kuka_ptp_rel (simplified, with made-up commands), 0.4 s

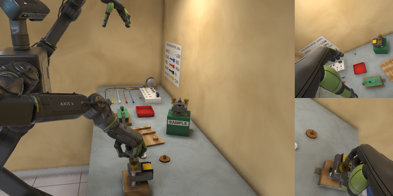R joints 50 98 -64 131 46 -57 71, 385 -416 95, 5 -1 -100, 94 -34 5, 4, tips 14 33 105, 18 60 107, 6 45 62, -10 43 56, -22 42 51. L joints 143 19 -89 80 102 -103 68, 423 56 515, 0 0 -100, -99 -14 0, 96, tips 15 12 123, 21 -106 124, 4 -106 125, -13 -107 122, -28 -104 102. Torso joints 426. Base. Camera 234 -1060 530, 28 91 -32, 96 -29 2

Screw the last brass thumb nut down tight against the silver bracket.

R: PTP_REL {A1 -0.02, A2 0.05, A3 -0.04, A4 -0.07, A5 0.03, A6 0.14, A7 -0.04}
R: GRIP(7.5)
R: SET_thumb({thumb_x -8.5, thumb_y -20.2, thumb_z 10.2})
R: SET_index({index_x -4.5, index_y 21.2, index_z 10.8})
L: PTP_REL {A1 0.00, A2 -0.12, A3 0.00, A4 -0.08, A5 0.00, A6 -0.01, A7 0.02}
